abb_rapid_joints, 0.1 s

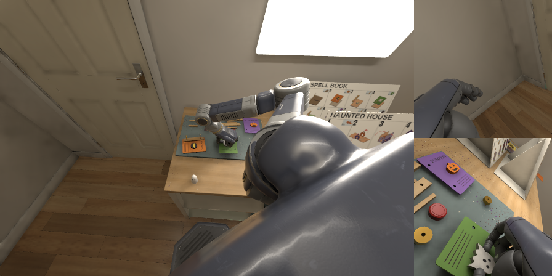R joints 65 84 -115 96 73 -102 169, 341 -408 40, 0 0 -100, -69 -73 0, 16, tips 17 23 107, 18 63 108, 6 44 63, -10 42 56, -22 41 51. L joints 96 47 -25 136 68 -110 27, 310 392 299, 35 -11 -93, -84 -48 -25, 96, tips 15 12 123, 21 -106 124, 4 -106 125, -13 -107 122, -28 -104 102. Torso joints 572. Base. Head -41 52. Camera 89 -50 627, 46 -41 -79, -66 -75 0
T_ROB_R: MoveAbsJ [64.6,83.7,-115.2,95.9,73.0,-102.0,169.1], vmax, fine, tool0;
T_ROB_R: g_MoveTo 15.7;
T_ROB_R: Set_thumb [17.0,23.3,107.0];
T_ROB_R: Set_index [17.6,63.4,108.3];
T_ROB_R: Set_middle [6.3,44.5,63.2];
T_ROB_R: Set_ring [-9.8,41.7,56.2];
T_ROB_R: Set_little [-21.9,41.3,51.0];
T_ROB_L: MoveAbsJ [96.0,46.6,-24.5,136.3,68.3,-110.1,27.1], vmax, fine, tool0;
T_ROB_L: g_MoveTo 96.0;
T_ROB_L: Set_thumb [15.0,12.0,123.1];
T_ROB_L: Set_index [21.1,-105.6,124.2];
T_ROB_L: Set_middle [4.0,-106.2,125.3];
T_ROB_L: Set_ring [-12.6,-106.9,121.5];
T_ROB_L: Set_little [-28.2,-104.4,102.2];
Set_torso [572.3];
Set_base [0.0,0.0,0.0];
Set_head [-41.3,51.7];

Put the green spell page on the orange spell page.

T_ROB_R: MoveAbsJ [65.0,86.8,-113.0,98.0,75.9,-104.0,168.9], vmax, fine, tool0;
T_ROB_R: g_MoveTo 0.7;
T_ROB_R: Set_thumb [16.2,26.8,104.8];
T_ROB_R: Set_index [18.7,55.1,105.0];
T_ROB_R: Set_middle [6.3,44.8,63.2];
T_ROB_R: Set_ring [-9.9,43.7,55.2];
T_ROB_R: Set_little [-21.6,41.4,50.7];
T_ROB_L: MoveAbsJ [96.0,46.3,-24.7,136.4,68.1,-110.0,26.8], vmax, fine, tool0;
Set_torso [573.5];
Set_base [0.1,0.0,0.0];
Set_head [-41.2,51.7];
